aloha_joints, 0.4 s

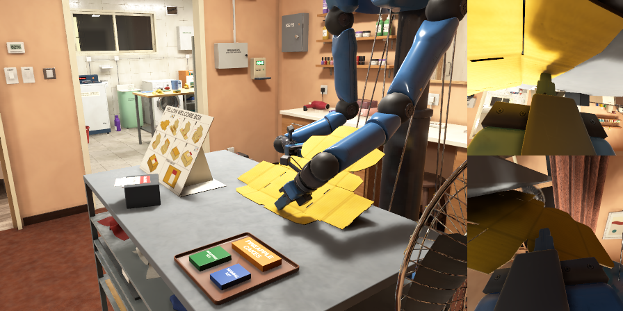R joints 26 -14 84 84 -105 69, 323 -98 931, 17 98 0, -98 17 -1, 0. L joints 1 31 43 47 -73 83, 612 65 861, 10 -70 -71, 99 14 0, 0. Torso joints 771. Base. Camera 1306 894 1316, -52 -81 -26, -84 54 -3
[0.009, 0.541, 0.742, 0.820, -1.274, 1.455, 0.00, 0.455, -0.253, 1.473, 1.470, -1.833, 1.204, 0.00, 0.771, 0.000, 0.000, 0.000]

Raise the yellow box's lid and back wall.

[0.005, 0.561, 0.679, 0.815, -1.242, 1.435, 0.00, 0.369, -0.154, 1.566, 1.507, -1.819, 1.404, 0.00, 0.770, 0.000, 0.000, 0.000]
